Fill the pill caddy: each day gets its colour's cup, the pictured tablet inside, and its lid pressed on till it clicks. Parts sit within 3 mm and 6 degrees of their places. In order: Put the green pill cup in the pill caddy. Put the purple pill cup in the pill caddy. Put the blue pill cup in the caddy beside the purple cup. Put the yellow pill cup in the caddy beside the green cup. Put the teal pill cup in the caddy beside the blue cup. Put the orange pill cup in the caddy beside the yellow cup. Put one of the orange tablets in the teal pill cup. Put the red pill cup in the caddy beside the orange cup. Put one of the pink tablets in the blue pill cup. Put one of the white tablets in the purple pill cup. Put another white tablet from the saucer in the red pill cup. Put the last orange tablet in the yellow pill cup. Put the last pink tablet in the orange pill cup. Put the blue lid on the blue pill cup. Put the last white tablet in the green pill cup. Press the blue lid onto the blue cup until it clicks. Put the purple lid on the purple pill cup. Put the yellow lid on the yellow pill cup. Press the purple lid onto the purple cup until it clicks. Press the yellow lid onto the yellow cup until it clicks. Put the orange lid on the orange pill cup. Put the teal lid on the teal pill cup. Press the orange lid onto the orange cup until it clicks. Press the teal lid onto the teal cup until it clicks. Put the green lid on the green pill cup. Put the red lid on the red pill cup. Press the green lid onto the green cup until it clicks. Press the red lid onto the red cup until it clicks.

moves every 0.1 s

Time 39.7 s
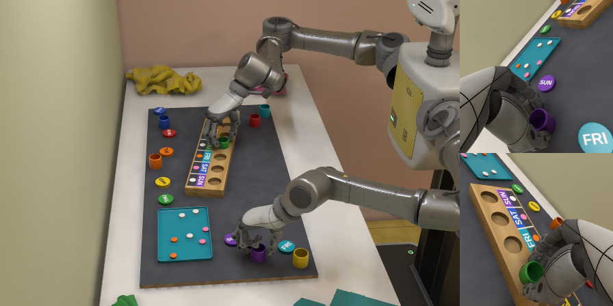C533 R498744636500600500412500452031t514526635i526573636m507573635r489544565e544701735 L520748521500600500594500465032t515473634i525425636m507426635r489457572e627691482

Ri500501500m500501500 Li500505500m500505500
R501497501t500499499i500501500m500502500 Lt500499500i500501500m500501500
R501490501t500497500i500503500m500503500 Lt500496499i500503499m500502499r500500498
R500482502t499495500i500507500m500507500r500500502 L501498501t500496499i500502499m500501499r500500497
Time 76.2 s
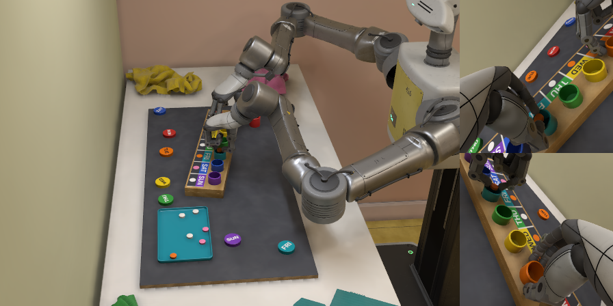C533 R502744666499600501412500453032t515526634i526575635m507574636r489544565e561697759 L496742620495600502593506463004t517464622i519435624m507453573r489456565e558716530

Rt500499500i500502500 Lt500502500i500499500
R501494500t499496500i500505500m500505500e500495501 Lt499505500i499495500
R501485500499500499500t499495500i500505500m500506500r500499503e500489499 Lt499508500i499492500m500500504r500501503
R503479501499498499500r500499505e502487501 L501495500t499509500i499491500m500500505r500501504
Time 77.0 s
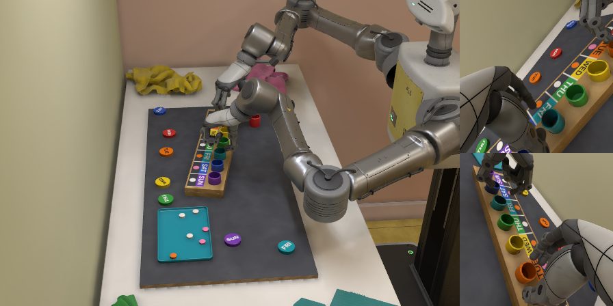C533 R506736668500600500419500442043t514521634i526580636m507581636r489543571e565690762 L496738616495600502591506459020t516475622i517424624m507453580r489457571e559713528

R516499507500486500500 L496500457500512500500m500500501
R515499508500486500500 L496499449500514500500
R515499508500486500500 L496499447500514500500
R515499508500486499500 L496499448501514500500
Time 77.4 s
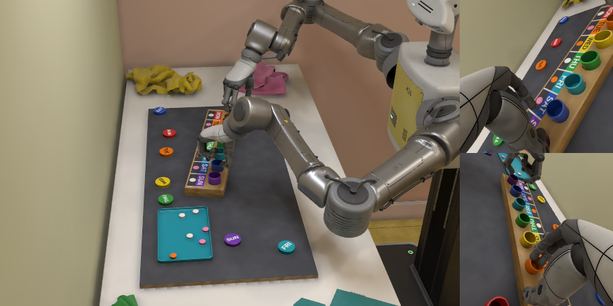C533 R512735671499600500433500426043t514521634i526580636m507581636r489543571e571688768 L493739595495600503581506442020t516475622i517424624m507453580r489457571e569711513

R515499508500486499500 L495499448501514500500
R515499508500486500500 L495499448500515500500
R516499508500486500500 L495499448499515500500
R515500509500486499500 L495498449500514500500
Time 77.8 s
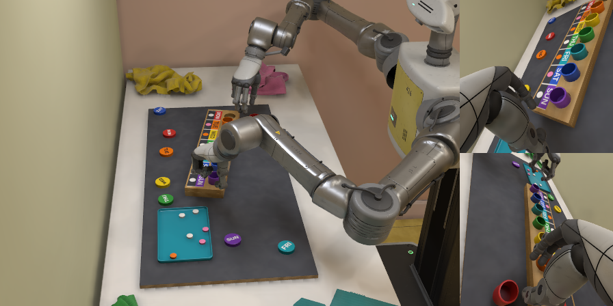C533 R518735675499600500449500414043t514521634i526580636m507581636r489543571e577686771 L491739573496600504567506426020t516475622i517424624m507453580r489457571e578708503

R515502508500486499500 L495499448500514500500
R513503507500488500500 L496501448500515500500
R511503506500490500500 L496502448499515500500
R507502504500494499500 L495506449499514500500
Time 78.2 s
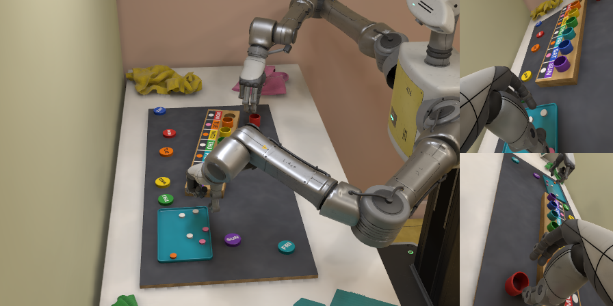C533 R523737677499600500464500407043t514521634i526580636m507581636r489543571e581685774 L488739552497600505550506414020t516475622i517424624m507453580r489457571e582707500

L495512449499514500500
L496515455499513499500
R501499500500500500500 L497512465499511500500e489499509
L498507478499507500500
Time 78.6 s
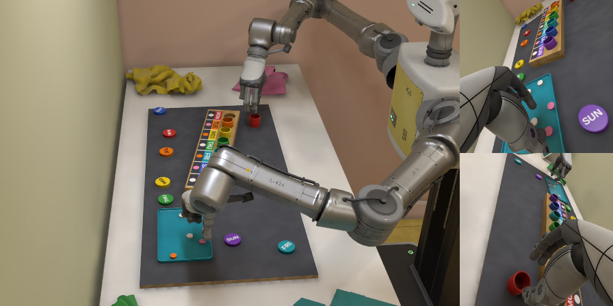C533 R523737677500600500465500406043t514521634i526580636m507581636r489543571e581685774 L486745534498600506535507406020t516475622i517424624m507453580r489457571e580708502

L500501490
hold
hold
hold
hold
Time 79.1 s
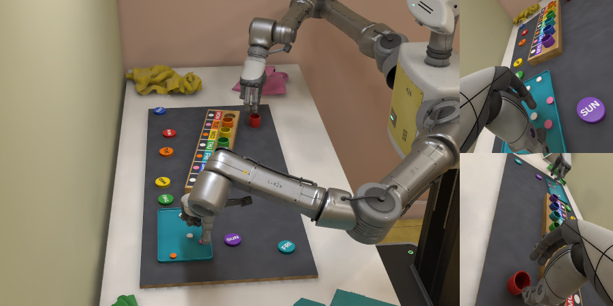C533 R523737678500600500465500406043t514521634i526580636m507581636r489543571e581685774 L486745533498600505534506406020t516475622i517424624m507453580r489457571e579707503

hold
R501500501 L501499502
hold
hold
hold
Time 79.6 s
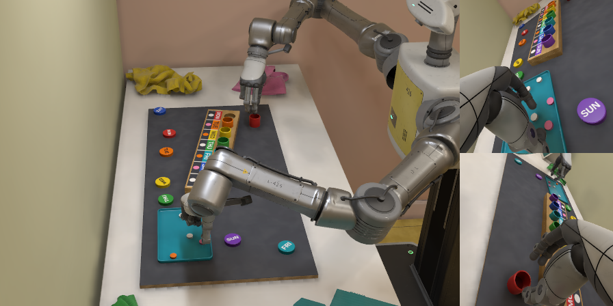C533 R523737678500600500465500406043t514521634i526580636m507581636r489543571e581685774 L486745533498600505534506406020t516475622i517424624m507453580r489457571e579707503

R501510500 L501500500
R501521500 L501501500
R501524501
R501519501e496507498
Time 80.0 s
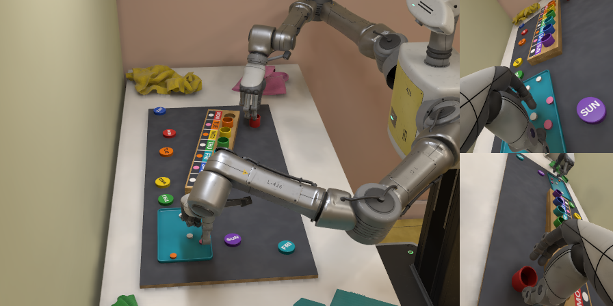C533 R523744678500600500465500406043t514521634i526580636m507581636r489543571e581688774 L486746533498600505534506406020t516475622i517424624m507453580r489457571e579708503

R501513500
R501507499
hold
hold
